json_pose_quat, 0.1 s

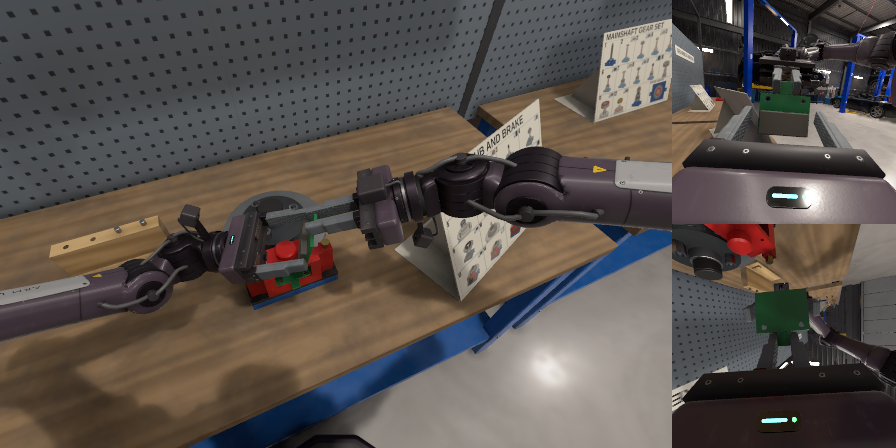R 431 31 300, 0 94 -34, -100 0 0, 18. L 431 57 254, 1 -97 25, -100 -1 0, 89. Base. Head 0 50. Camera 133 0 654, 64 0 -77, 0 -100 0
{"right": {"position": [0.431, 0.031, 0.300], "rotation": [0.407, -0.578, 0.579, 0.406], "gripper": 0.018}, "left": {"position": [0.431, 0.057, 0.254], "rotation": [0.557, 0.436, -0.433, 0.559], "gripper": 0.089}, "base": [0.000, 0.000, 0.000], "head": [-0.001, 0.879]}

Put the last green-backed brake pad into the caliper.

{"right": {"position": [0.431, 0.028, 0.301], "rotation": [0.409, -0.578, 0.578, 0.406], "gripper": 0.000}, "left": {"position": [0.431, 0.061, 0.253], "rotation": [0.557, 0.435, -0.433, 0.560]}}
